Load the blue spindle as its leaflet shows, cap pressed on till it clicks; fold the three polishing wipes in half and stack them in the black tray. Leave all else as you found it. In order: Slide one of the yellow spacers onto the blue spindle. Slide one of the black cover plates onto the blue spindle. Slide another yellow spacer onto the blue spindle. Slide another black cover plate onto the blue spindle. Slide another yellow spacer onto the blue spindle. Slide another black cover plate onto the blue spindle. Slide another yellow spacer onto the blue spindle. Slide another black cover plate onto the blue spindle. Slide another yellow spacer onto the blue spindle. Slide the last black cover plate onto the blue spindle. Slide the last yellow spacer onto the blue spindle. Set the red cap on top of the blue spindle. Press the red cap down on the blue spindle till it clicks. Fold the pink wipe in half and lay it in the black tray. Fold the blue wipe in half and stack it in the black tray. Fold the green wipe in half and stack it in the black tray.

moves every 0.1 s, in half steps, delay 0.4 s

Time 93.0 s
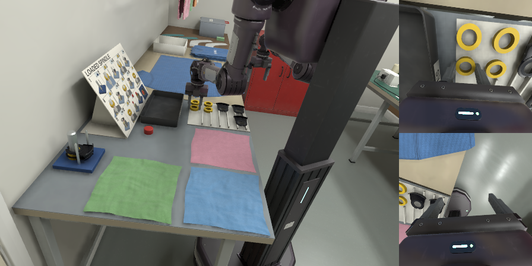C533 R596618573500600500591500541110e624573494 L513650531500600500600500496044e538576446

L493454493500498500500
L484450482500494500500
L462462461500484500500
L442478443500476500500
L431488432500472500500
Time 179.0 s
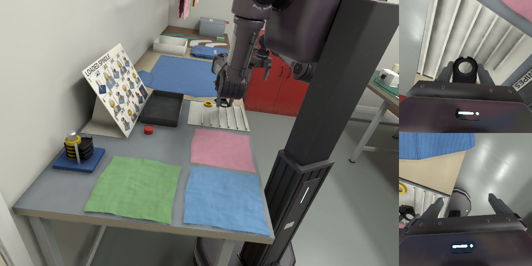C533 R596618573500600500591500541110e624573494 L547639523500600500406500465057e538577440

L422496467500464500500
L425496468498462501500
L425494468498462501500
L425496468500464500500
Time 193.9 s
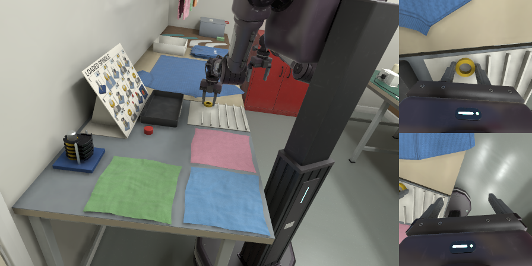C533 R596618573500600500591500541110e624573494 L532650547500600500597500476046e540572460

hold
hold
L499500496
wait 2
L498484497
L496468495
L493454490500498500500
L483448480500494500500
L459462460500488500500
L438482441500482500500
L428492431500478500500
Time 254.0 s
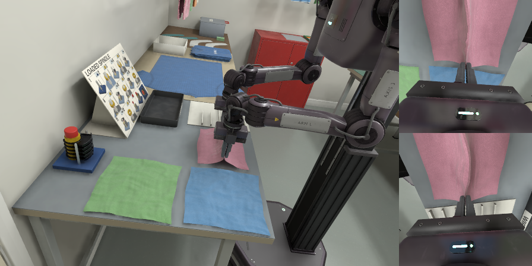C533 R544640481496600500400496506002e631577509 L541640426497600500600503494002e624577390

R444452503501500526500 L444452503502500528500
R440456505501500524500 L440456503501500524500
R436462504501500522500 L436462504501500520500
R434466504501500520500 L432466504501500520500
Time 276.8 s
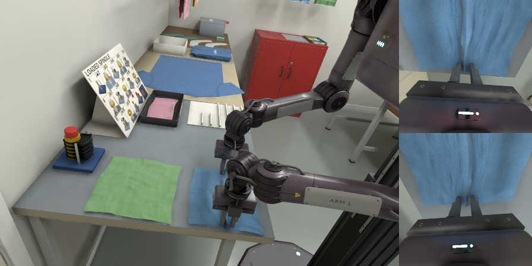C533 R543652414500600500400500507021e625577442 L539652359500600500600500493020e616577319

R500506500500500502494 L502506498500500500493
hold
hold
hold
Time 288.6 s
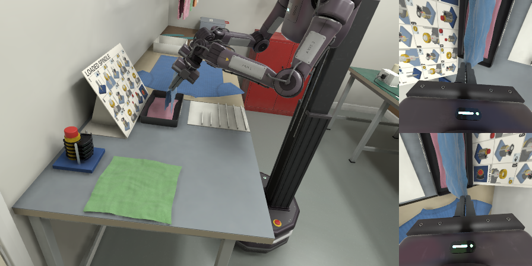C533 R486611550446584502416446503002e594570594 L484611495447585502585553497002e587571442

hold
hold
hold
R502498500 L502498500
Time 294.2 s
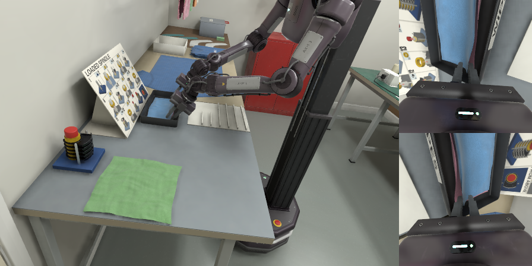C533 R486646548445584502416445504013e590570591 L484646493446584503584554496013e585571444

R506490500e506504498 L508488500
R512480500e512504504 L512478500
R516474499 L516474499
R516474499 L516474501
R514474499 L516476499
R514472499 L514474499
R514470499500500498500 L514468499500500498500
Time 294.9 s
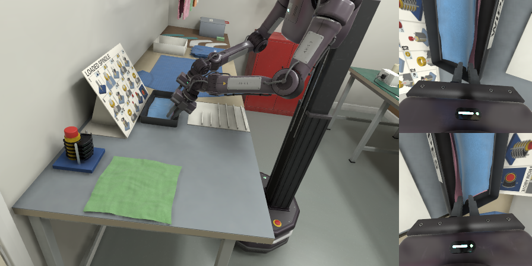C533 R487644548445584502416445504013e591570591 L485644492446584503584554496013e587571442

R514464499500500494500 L512462500500500494500
R508452500500500488500 L506452502500500488500
R500444500499500482500 L500446502499500480500
R488444500499500476500 L488444500499500476500
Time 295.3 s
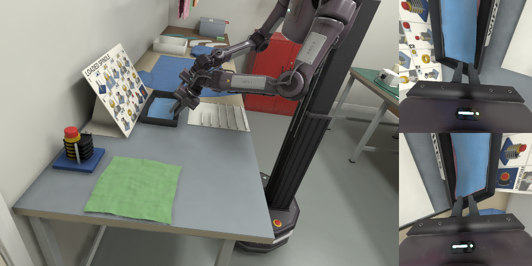C533 R490638547445584502416445504013e594571594 L488639492446584503584554496013e589571440

R478446503499500474540 L478446501499498474540
R474454503499498476540 L476454501497498476540
R478462501499498478540 L480462503497500478540
R484470501499500484540 L486470503499500484540
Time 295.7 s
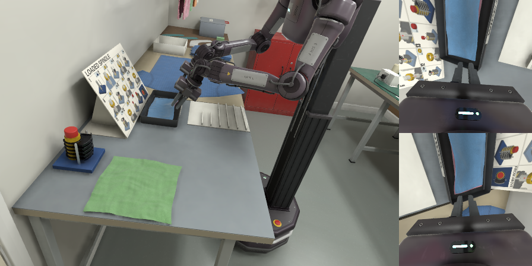C533 R491629547453588502412453504013e595572592 L489629493454589503589546496013e590572442

R490478500500500490500 L490478502500500490540
R498488500502500494500 L498488500500500494535
R502494498 L502494500
hold
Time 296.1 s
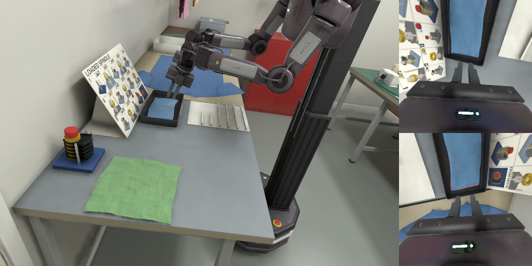C533 R486619548470595501405470504030e587571577 L484619493471596501596529496013e582571457

hold
hold
hold
hold
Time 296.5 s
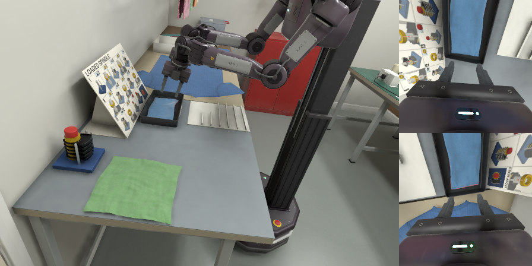C533 R484616548475597501403475503055e583569574 L482616493476597501597524496053e579570461

L502498500
hold
hold
B500502500
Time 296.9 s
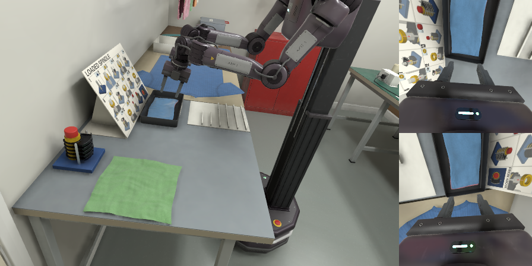C533 R484616548475597501403475503055e583569574 L482616493476597501597524496056e579570461

B500506500
B500513500
B500521499
R502498494500500500500 B500528499
B499534500
B499540500
B499545499
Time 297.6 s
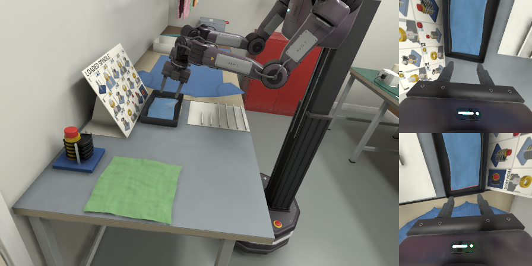C533 R484616546475597501403475504055e583569571 L482616491476597501597524496056e578570459

B500549499
B500554499
B499558499
B499560499
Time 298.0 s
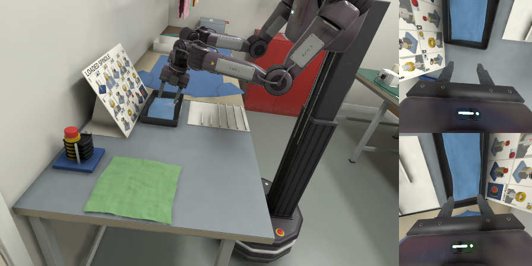C533 R484616531475597501403475504055e582569556 L481616476476597501597524496056e578570444

B499562499
B499564499
B499565499
B500564499
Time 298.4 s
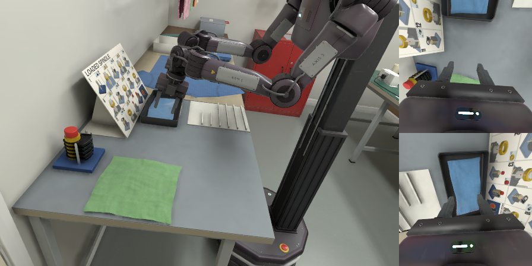C533 R483616508475597501403475504055e582569533 L480616453476597501597524496056e577569420

B500563499
B499562499
B499559499
B499556499
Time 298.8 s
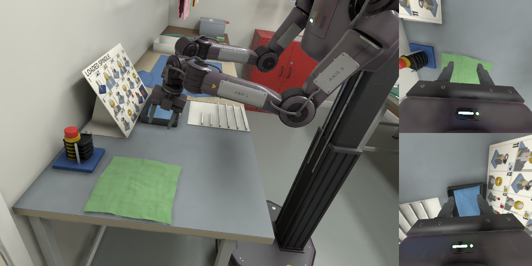C533 R482616480475597501403475504055e581569504 L480616425476597501597524495056e576570392

B499552499
B500548499
B500542500
B500537500
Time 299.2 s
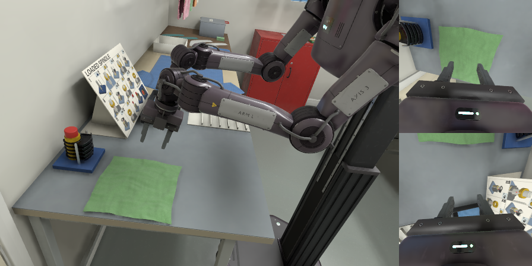C533 R481616452475597501403475505055e580569477 L478616397476597502597524495056e575570365

B499531499
B500525499
B500518500
B500511500
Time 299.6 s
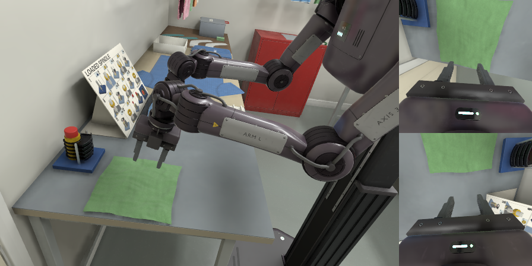C533 R480616431475597501403475505055e579569455 L477616376476597502597524495056e573569343

hold
R502498504
hold
hold
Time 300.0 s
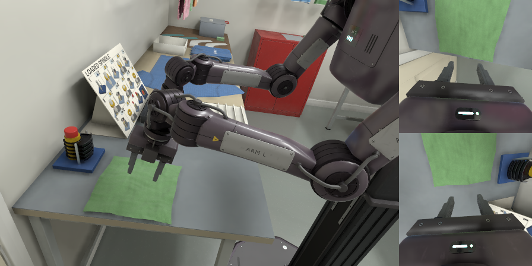C533 R480616419475597501403475505055e579569444 L477616364476597502597524495056e573570332

hold
hold
hold
hold
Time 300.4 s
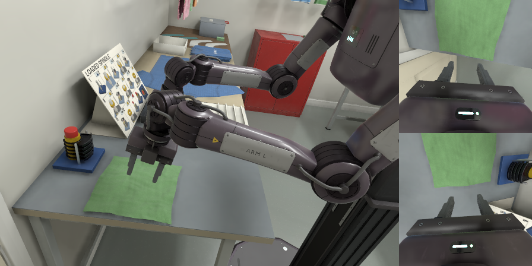C533 R480616419475597501403475505055e579569443 L477616364476597502597524495056e573569331

hold
hold
R502506500e494506500 L502506500e494506500
R502522500e494520500 L502522500e494520500
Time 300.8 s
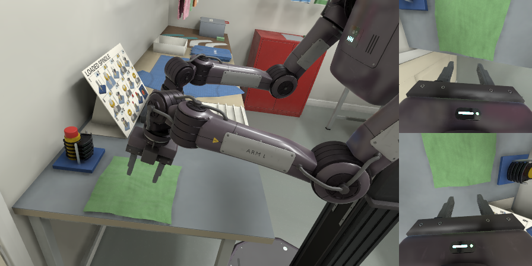C533 R480616419475597501403475505055e579569443 L477616364476597502597524495056e573570331

R502538500e494532500 L502538500e494532500
R502546500e494538502 L502546500e494536498
R502548500e494538502 L502548500e494538498
R502540500e494538500 L502540500e494538500
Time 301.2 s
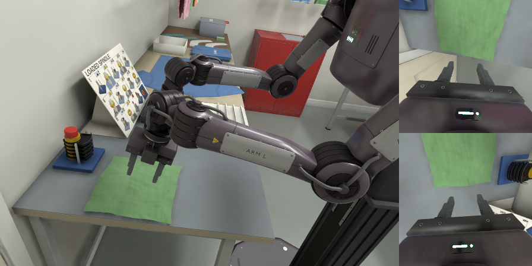C533 R480617419475597501403475505055e579570443 L477617364476597502597524495056e573570331

R504536500e494538498 L502536500e494538500
R504538500e494538500 L502538500e494538500
R502538500e494538498 L502538500e494538500
R500536500e494538498 L502536500e496538502
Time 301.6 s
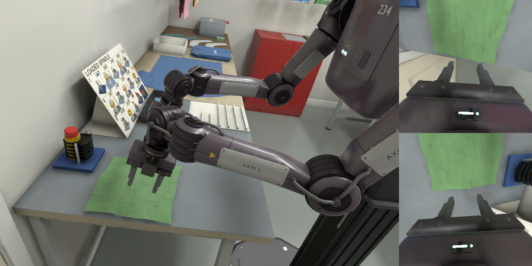C533 R480627419475597501403475505055e579578443 L477627364476597502597524495056e573579330

R502526500e494538496 L502526500e496538504
R502512500e496524496 L504512500e494524504
Re496504498
R504498500
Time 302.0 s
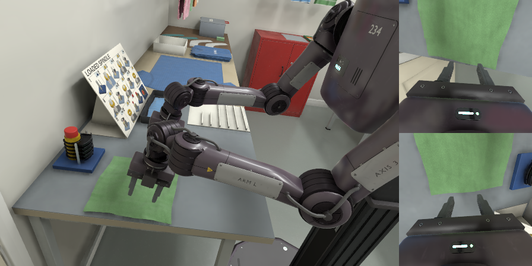C533 R480636419475597501403475505055e579588444 L477636364476597502597524495056e573588330

hold
hold
R494504500500500496500 L494504498500500496500
R488506499499500490500 L488506499499500490500
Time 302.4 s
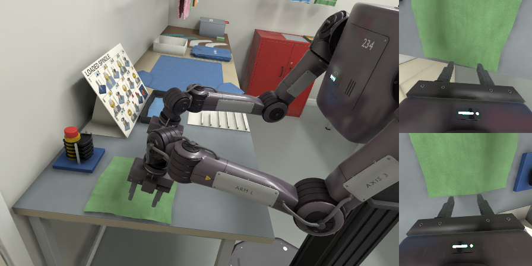C533 R479639419475597501403475505055e579593443 L477639364476597502597524495056e573593331

R482510497499500484500 L482510499499500484500
R480514495499500482500 L478514497499500482500
R478514495499500480500 L478514497499500480500
R480516495499500480500 L480516497499500480500
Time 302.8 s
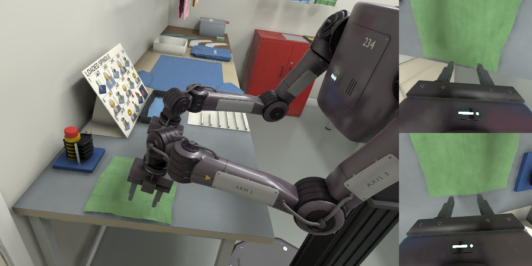C533 R479640419476597501403476505055e578592442 L476640364477597502597523495056e572593331

R484520497499500484500 L484520499499500484500
R490524499499500490500 L490522499499502490500
R496524498500502496500 L496524500
R502522500 L502522500500500498500
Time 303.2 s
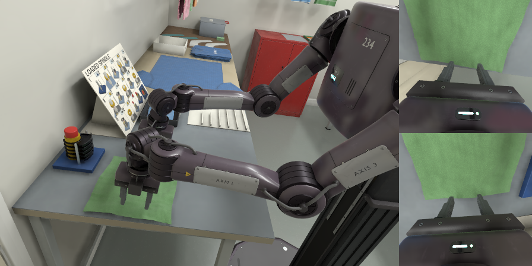C533 R474643418490600500401490505055e567585438 L471643363491600501599509495056e561586336

R504516502500500500500 L504518498
R504512502 L502510500
R504508500 L504508500
R504506500 L504506500
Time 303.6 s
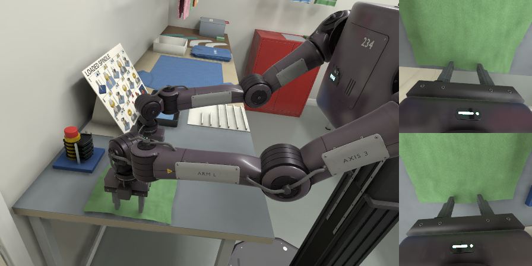C533 R471649417499600500400499506055e558577437 L468649363500600500600500494056e553578337

L504506500
L504506500500500500500
hold
hold
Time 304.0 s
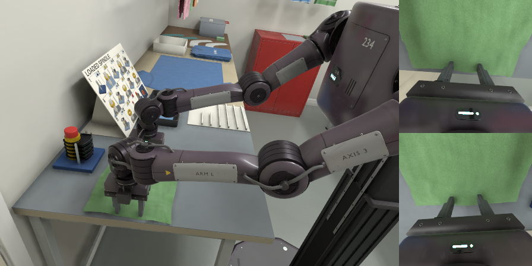C533 R471652418500600500400500506055e557576437 L468652363500600500600500494056e551576337

R504506500500500500490 L504506500500500500490
hold
hold
hold
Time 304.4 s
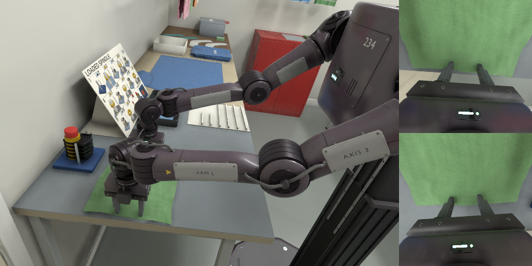C533 R471652418500600500400500506055e556575436 L468652363500600500600500494056e551576337

hold
hold
hold
hold
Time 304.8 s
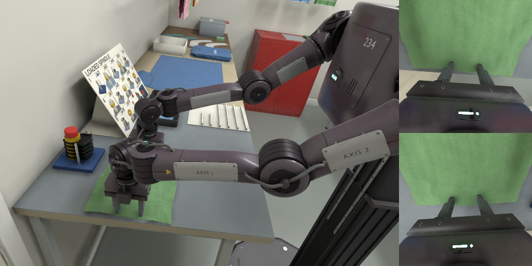C533 R471652418500600500400500506048e556575436 L468652363500600500600500494056e551576338

R504506500500500502490 L504506500500500500490
hold
L504506500500500500497
hold
hold
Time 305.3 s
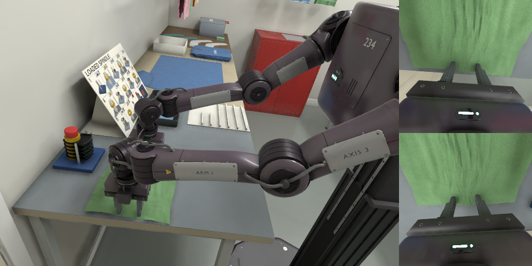C533 R471652418500600500400500506046e556575436 L468652363500600500600500494041e551576338

R502506500500500500497
hold
hold
hold
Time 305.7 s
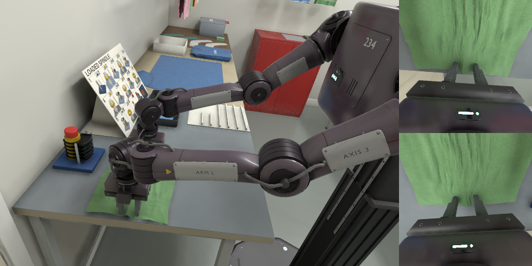C533 R471652418500600500400500505037e556575436 L468652363500600500600500494036e551575338

hold
hold
R502500500 L502500500
hold
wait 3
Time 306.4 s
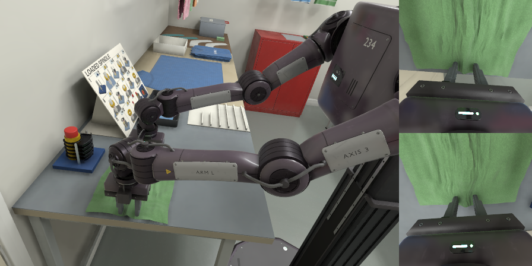C533 R471652418500600500400500505035e556575436 L468652363500600500600500494036e551575338

R504502500 L504502500
R504504500500502500490 L504504500500502500490
hold
L504504500500500500500
hold
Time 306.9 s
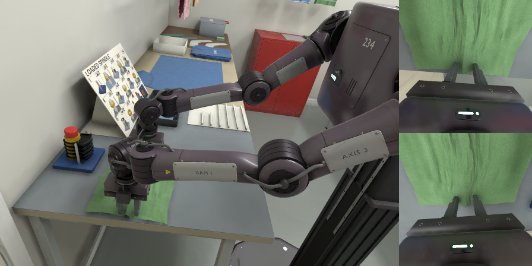C533 R471652417500600500400500505034e556575436 L468652363500600500600500494035e551576338

L504504500500500500497
hold
hold
R504504500500500500490 L504504500500500500490
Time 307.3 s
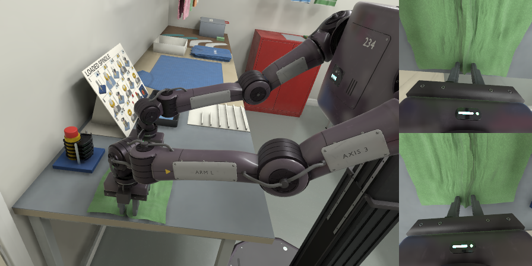C533 R471652417500600500400500506025e556575436 L467652363500600500600500494026e551575338

hold
hold
hold
R504504502500502500497
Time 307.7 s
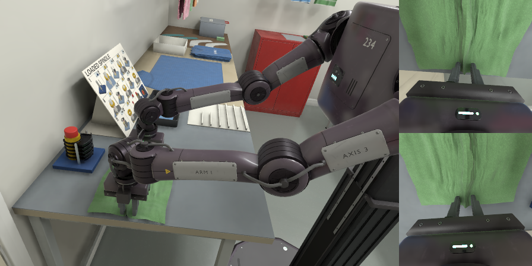C533 R471652417500600500400500506025e556575436 L467652363500600500600500494017e550575338

hold
hold
R504504502500500500493 L504504500500500500493
R504504502500500500493 L504504500500500500493
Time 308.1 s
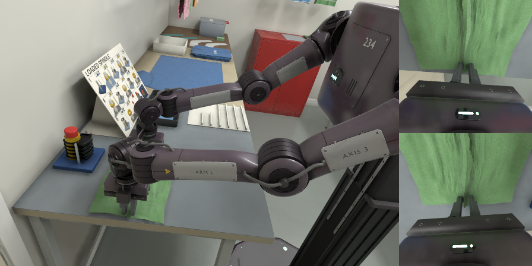C533 R471652417500600501400500506014e556575436 L467652363500600500600500494015e550575338

R506504500500500500495 L504504500500500500493
hold
L504504500500500500494
hold
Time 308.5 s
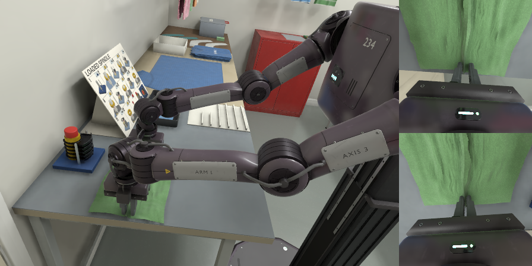C533 R471652417500600500400500506005e556575436 L467652363500600500600500494015e550575338

hold
hold
hold
hold
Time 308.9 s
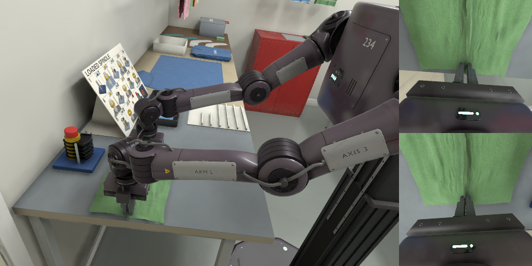C533 R471652417500600501400500506002e556575436 L467652363500600500600500494007e550575338

hold
hold
L508504498
hold
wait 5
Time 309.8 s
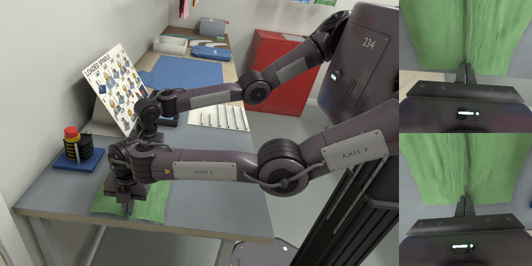C533 R471652417500600501400500506002e556575436 L467652363499600500600501494003e551575338

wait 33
R506490502 L508490498
R504476502 L508476498
R504460500 L504460500500500502500
R506452502500500502500 L506452500500500504500
R508448502500500508500 L506446500500500508500
R506444502501500512500 L506442500501500512500
R506440504501500518500 L506440500501500518500
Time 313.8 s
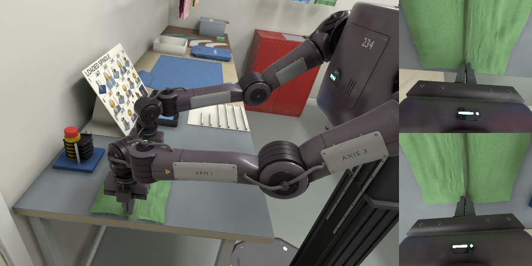C533 R471650418500600500400500506002e557576437 L467650363500600500600500494002e552577337

R506438504501500524500 L506440502501500524500
R508438506502500530500 L508438502502500528500
R508438506502500534500 L510438501502500532500
R510440505502500534500 L510438501502500534500
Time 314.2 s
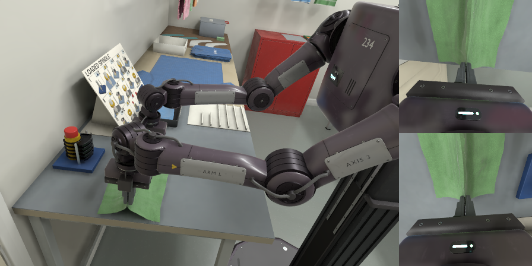C533 R471639418494600501400494506002e562581437 L468639363494600500600506494002e557582337

R510442505504500532500 L512442501502500532500
R510450505504500528500 L512452501502498528500
R508460506501500524500 L510462503501498524500
R506472506501498518500 L508470502501500518500
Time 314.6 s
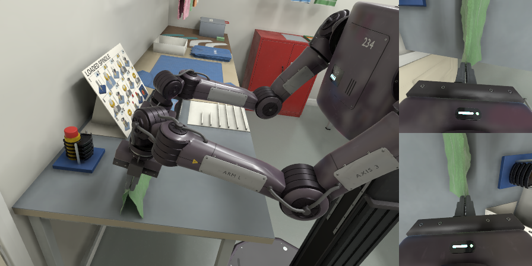C533 R472625418472596501404472506002e572589440 L469625364473596502596527494002e566589334

R506480504501498512500 L506478502501500512500
R504488502500500506500 L504490500500500506500
hold
hold
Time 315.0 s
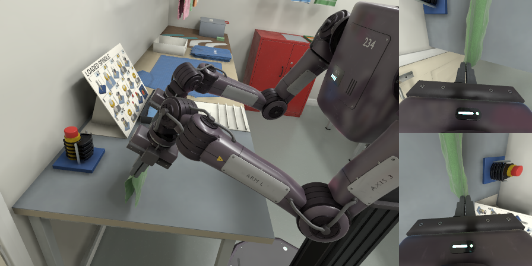C533 R475614419452588503412452505002e580593448 L472614365452588503588548495002e573593326

hold
hold
L502498500 B500498500
B500493500
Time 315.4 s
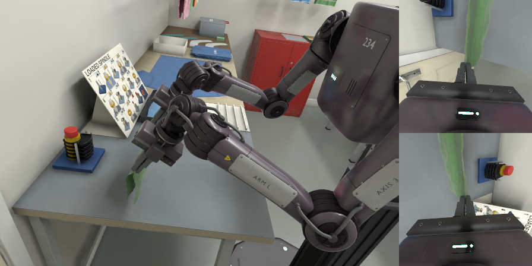C533 R475611420447585503415447504002e581594451 L472611365447585503585553495002e574594323

B500486500
B500479500
B500471500
B500464500
